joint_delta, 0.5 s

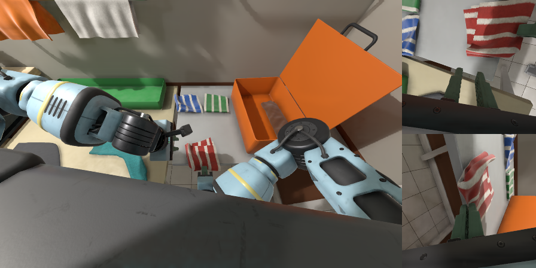R joints 98 -3 -129 123 9 -110 39, 341 24 797, 83 14 -54, 53 10 84, 2. L joints 117 45 -108 142 51 -76 22, 389 138 888, 41 -12 -90, -91 -16 -39, 23. Torso joints 414. Base. Head 9 57. Camera 179 11 1307, 53 9 -84, 16 -99 0

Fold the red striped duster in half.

R494493491497488484506498 E500500
